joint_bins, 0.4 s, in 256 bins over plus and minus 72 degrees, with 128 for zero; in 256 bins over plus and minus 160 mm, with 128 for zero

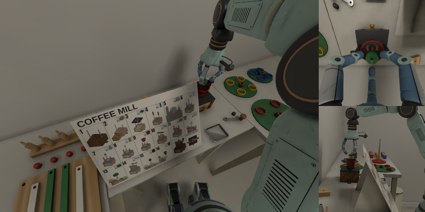R joints 1 15 78 0 77 -84, 501 -8 188, 0 0 -100, 13 99 0, 45, tips 0 -31 146, 27 15 147, -27 15 147. Torso joints 195. Camera 52 209 557, 61 0 -79, -1 -100 0

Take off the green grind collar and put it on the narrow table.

128 128 130 128 126 128 53 128 131 128 125 127 128 132 126 128 128
